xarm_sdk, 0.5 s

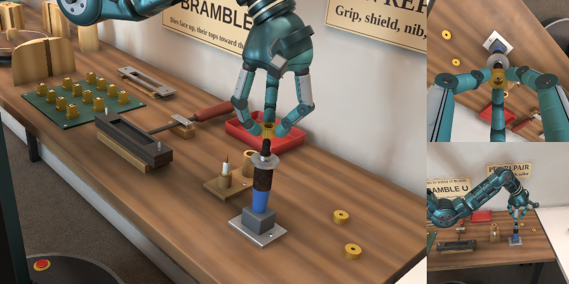R 567 -127 195, 0 1 -100, -92 40 0, 23, tips 0 -20 152, 17 10 152, -17 10 152. Base. Camera 622 -767 507, -18 86 -48, 97 23 5
arm.set_servo_cartesian([567.4, -127.1, 194.8, 179.9, 0.3, -113.5])
arm.set_gripper_position(132)
arm.move_thumb(0.0, -19.7, 151.5)
arm.move_index(17.5, 10.1, 152.1)
arm.move_middle(-16.9, 9.8, 151.5)
base.move(0.0, 0.0, 0.0)

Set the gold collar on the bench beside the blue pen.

arm.set_servo_cartesian([514.3, -134.9, 217.2, 179.5, 0.1, -116.7])
arm.set_gripper_position(45)
arm.move_thumb(0.0, -10.5, 147.4)
arm.move_index(4.2, 2.9, 145.8)
arm.move_middle(-3.9, 2.8, 144.5)
